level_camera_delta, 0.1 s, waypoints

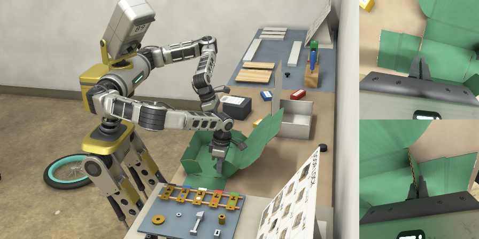R 96 945 1402, -8 100 2, -29 0 -96, 2. L 116 876 1648, 33 94 -10, -28 0 -96, 4. Base. Camera 989, -3 46 89, 100 6 0

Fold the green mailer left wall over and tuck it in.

R493507502493500477498 L440515522511500537496 B499500500
